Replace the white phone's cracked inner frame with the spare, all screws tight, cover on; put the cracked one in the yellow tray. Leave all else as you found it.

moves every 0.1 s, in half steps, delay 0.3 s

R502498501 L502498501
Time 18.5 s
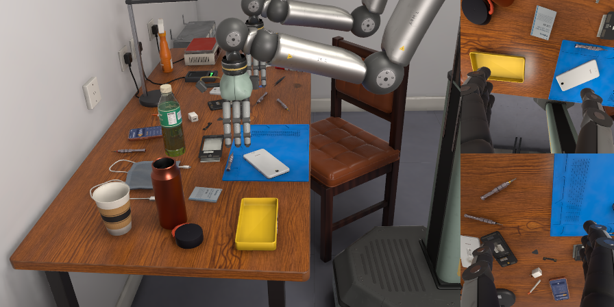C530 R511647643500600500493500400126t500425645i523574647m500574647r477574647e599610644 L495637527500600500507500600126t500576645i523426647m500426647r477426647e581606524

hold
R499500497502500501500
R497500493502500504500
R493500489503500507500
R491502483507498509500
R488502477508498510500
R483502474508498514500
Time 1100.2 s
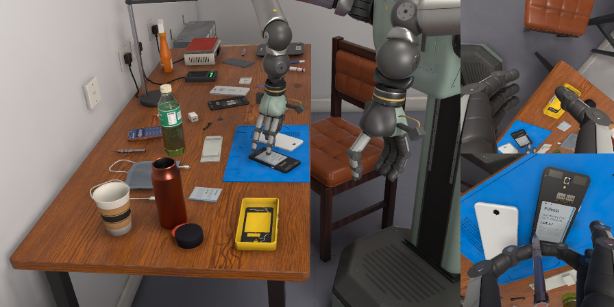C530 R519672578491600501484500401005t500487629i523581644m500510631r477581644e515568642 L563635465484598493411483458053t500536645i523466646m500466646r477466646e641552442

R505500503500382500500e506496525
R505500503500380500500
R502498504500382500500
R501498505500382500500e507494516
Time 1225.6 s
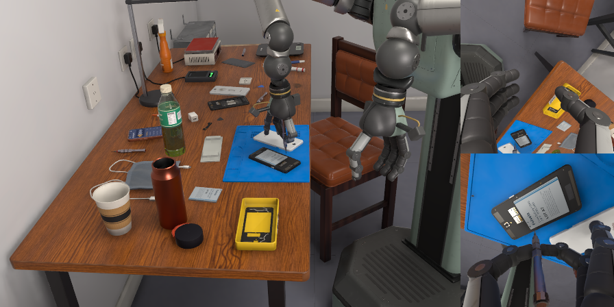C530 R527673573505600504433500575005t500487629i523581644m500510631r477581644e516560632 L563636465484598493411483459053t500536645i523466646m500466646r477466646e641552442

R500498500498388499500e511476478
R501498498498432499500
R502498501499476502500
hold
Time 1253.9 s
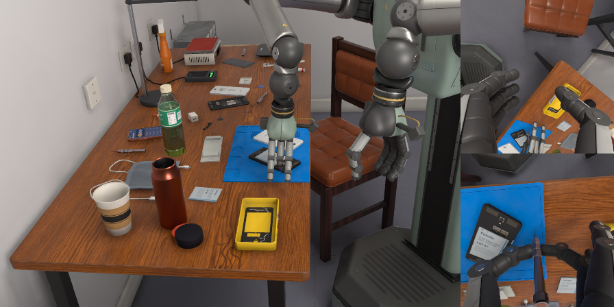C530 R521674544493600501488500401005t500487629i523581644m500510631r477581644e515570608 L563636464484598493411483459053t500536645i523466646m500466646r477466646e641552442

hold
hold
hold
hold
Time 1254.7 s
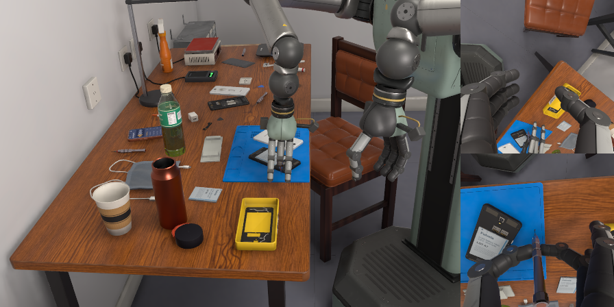C530 R521673544493600501488500401005t500487629i523581644m500510631r477581644e515570608 L563636464484598493411483458053t500536645i523466646m500466646r477466646e641552442

hold
hold
hold
hold
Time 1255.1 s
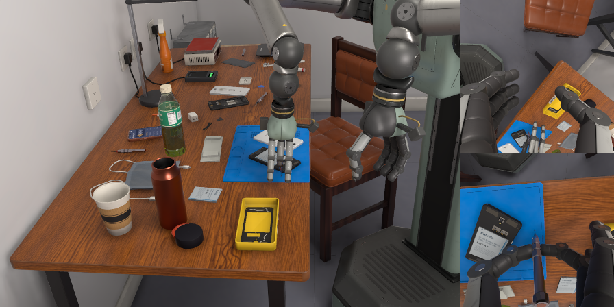C530 R521673544493600501488500401005t500487629i523581644m500510631r477581644e515570608 L563636464484598493411483459053t500536645i523466646m500466646r477466646e641552442

hold
hold
hold
hold
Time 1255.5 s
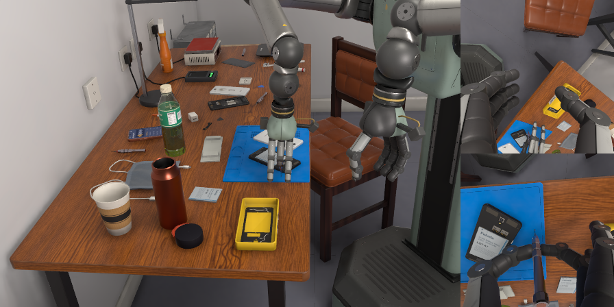C530 R521673544493600501488500401005t500487629i523581644m500510631r477581644e515570608 L563636464484598493411483459053t500536645i523466646m500466646r477466646e641552442

hold
hold
hold
hold
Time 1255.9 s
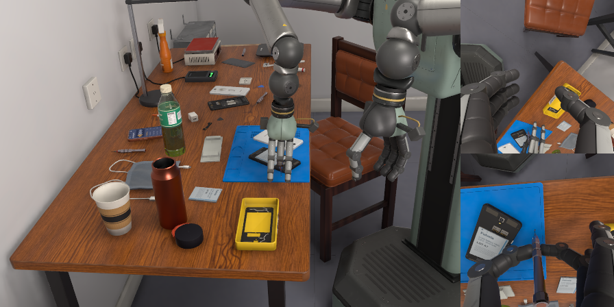C530 R521673544493600501488500401005t500487629i523581644m500510631r477581644e515570608 L563636464484598493411483459053t500536645i523466646m500466646r477466646e641552442

hold
hold
hold
hold
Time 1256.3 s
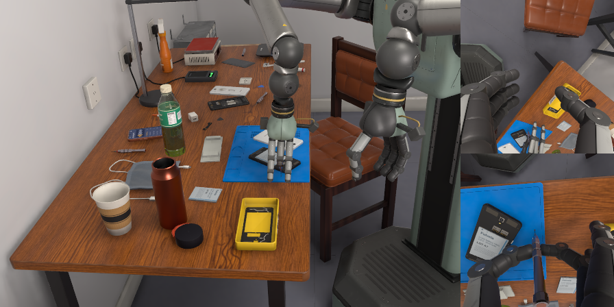C530 R521673544493600501488500401005t500487629i523581644m500510631r477581644e515570608 L563636464484598493411483459053t500536645i523466646m500466646r477466646e641552442

hold
hold
hold
hold
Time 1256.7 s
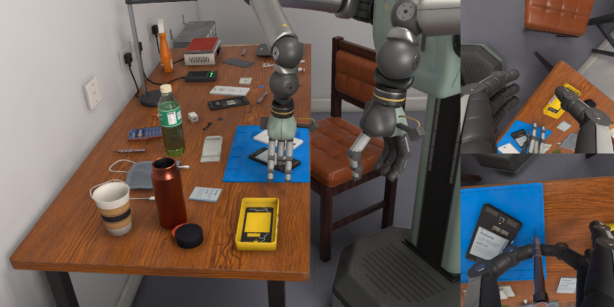C530 R521673544493600501488500401005t500487629i523581644m500510631r477581644e515570608 L563636464484598493411483459053t500536645i523466646m500466646r477466646e641552442

hold
R502502501500502500500
R502504501
R500504500
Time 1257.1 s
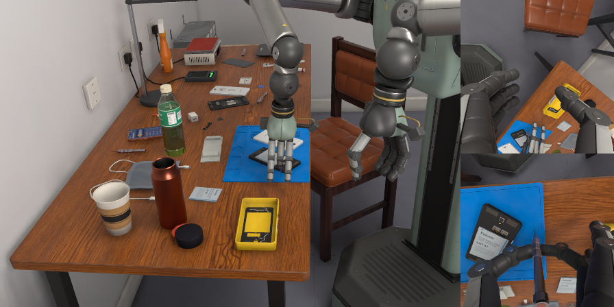C530 R521673544493600501488500401005t500487629i523581644m500510631r477581644e515570608 L563636464484598493411483459053t500536645i523466646m500466646r477466646e641552442

R500502500
R501502498
R501502498
R499502497
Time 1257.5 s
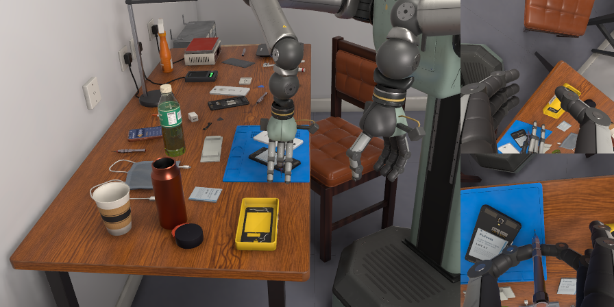C530 R521674543493600501487500401005t500487629i523581644m500510631r477581644e515571607 L563636464484598493411483458053t500536645i523466646m500466646r477466646e641552442

R500502496
R502502497
R501502498
R499500497
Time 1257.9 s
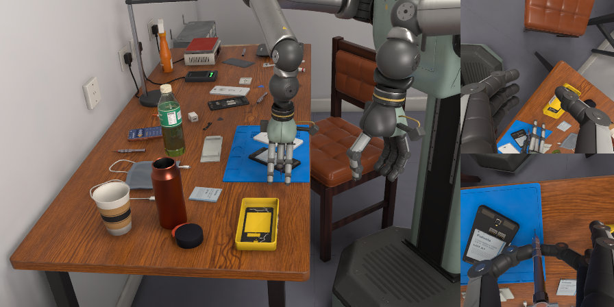C530 R521675542493600501487500401005t500487629i523581644m500510631r477581644e515571606 L563636464484598493411483459053t500536645i523466646m500466646r477466646e641552442

hold
hold
R502498501
hold
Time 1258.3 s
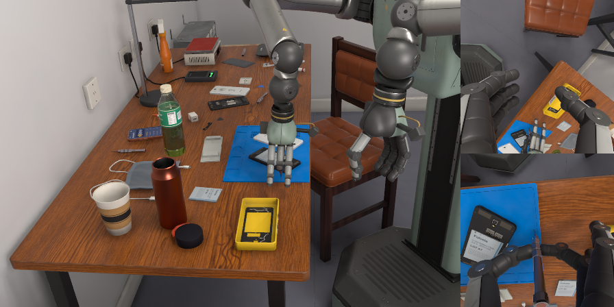C530 R521676541493600501487501401005t500487629i523581644m500510631r477581644e515572605 L563636464484598493411483458053t500536645i523466646m500466646r477466646e641552442

hold
hold
hold
hold
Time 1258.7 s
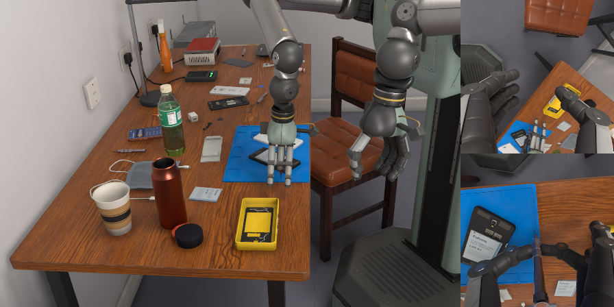C530 R521676541493600501487500401005t500487629i523581644m500510631r477581644e515572605 L563636464484598493411483459053t500536645i523466646m500466646r477466646e641552442

R500498500
hold
R501500498
R501500498
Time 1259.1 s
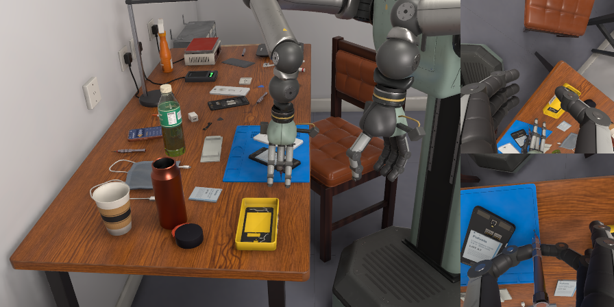C530 R521676541493600501487500401005t500487629i523581644m500510631r477581644e515572605 L563636464484598493411483459053t500536645i523466646m500466646r477466646e641552442

R499500497
R499498497
R502498497
R502498497
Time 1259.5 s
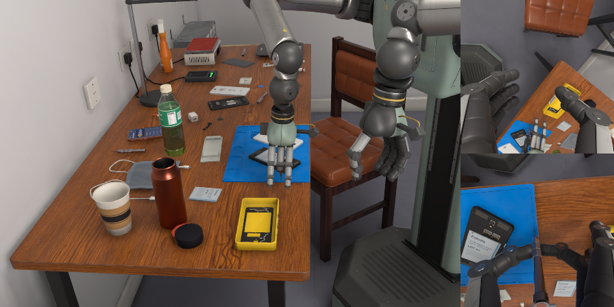C530 R521676540493600501487500401005t500487629i523581644m500510631r477581644e515572604 L563636464484598493411483458053t500536645i523466646m500466646r477466646e641552442

R499496497
R499492497
R500486500
R501484503
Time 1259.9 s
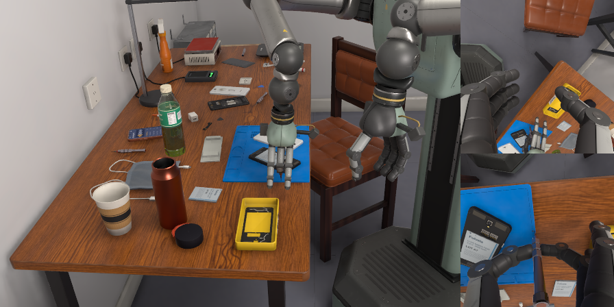C530 R521676539493600501487501401005t500487629i523581644m500510631r477581644e516572603 L563636464484598493411483458053t500536645i523466646m500466646r477466646e641552442

hold
hold
R501498503
hold
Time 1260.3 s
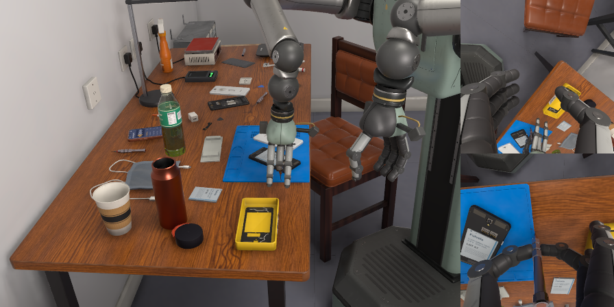C530 R521673538493600501487500401005t500487629i523581644m500510631r477581644e516571604 L563636464484598493411483458053t500536645i523466646m500466646r477466646e641552442

R502498504497494501500
R505498512486466503500
R506498522473434507500
R506498529468418511500e484496609
R508500530469416517500
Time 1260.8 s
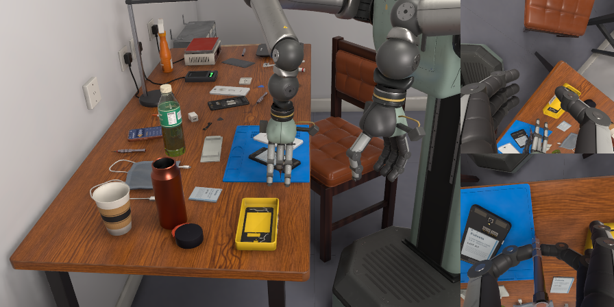C530 R521673539492600497498496400005t500487629i523581644m500510631r477581644e515570607 L563636464484598493411483458053t500536645i523466646m500466646r477466646e641552442

R508504526471418522500
R507506523470418527500
R506506525470420531500e507532609
R506508525470422535500e515538609
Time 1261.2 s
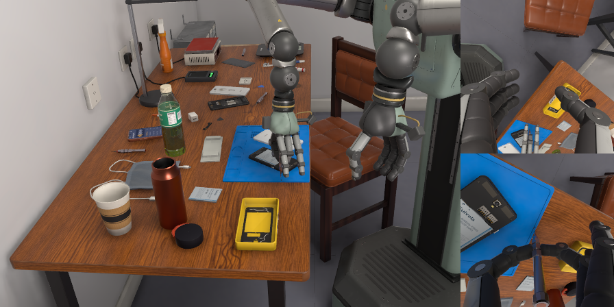C530 R522673544491596472551480416005t500487629i523581644m500510631r477581644e513572631 L563635465484598493411483459053t500536645i523466646m500466646r477466646e641552442

R506510522471424541500e519544597
R504510521474432543500
R502506513483458529500
R501502505493482512500
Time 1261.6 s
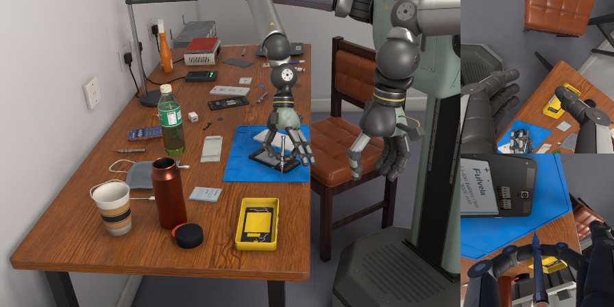C530 R523675548492583445595489470005t500487629i523581644m500510631r477581644e516580654 L563636465484598493411483459053t500536645i523466646m500466646r477466646e641552442

hold
R501498498500500500500
hold
R500502500
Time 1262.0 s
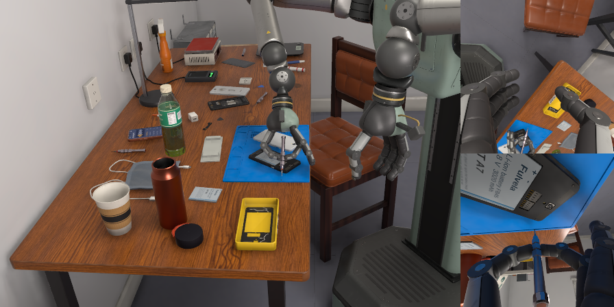C530 R523676550493578437599500490005t500487629i523581644m500510631r477581644e518584661 L563635465484598493411483459053t500536645i523466646m500466646r477466646e641552442

R499504502e499512497
R500506500e498516499
R502504501e498516499
Re501510503
